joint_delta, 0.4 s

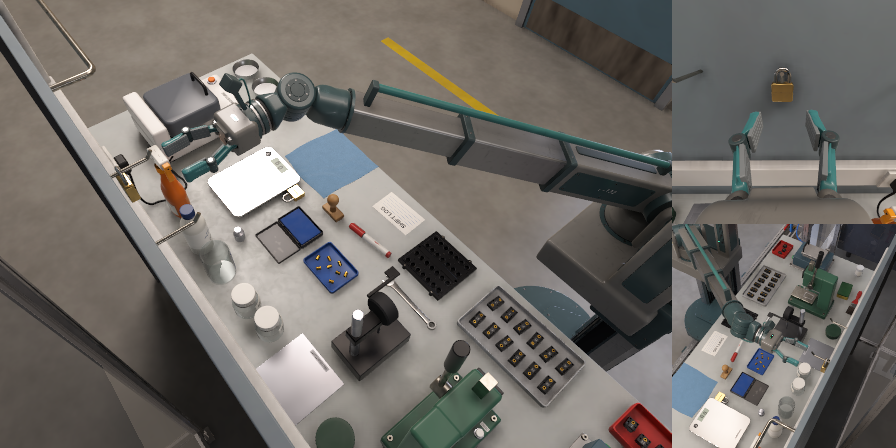R joints -53 109 212 212 64 -42 119, 552 896 462, 0 100 -4, 100 1 4, 56. Torso joints 598. Base. Camera -12 1018 1042, 44 -35 -83, -62 -79 0

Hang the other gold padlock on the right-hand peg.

R543511483483352359431513
